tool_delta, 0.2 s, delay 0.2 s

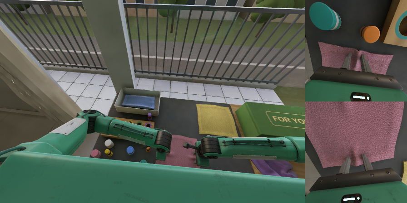R 247 707 139, -1 100 0, 14 0 99, 38. L 47 707 164, 0 100 -1, 14 1 99, 29. Base. Head 5 52. Camera 723, 0 79 61, 100 0 0

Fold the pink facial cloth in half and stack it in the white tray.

R499500504500500500499 L500500503501500500506 B500500500
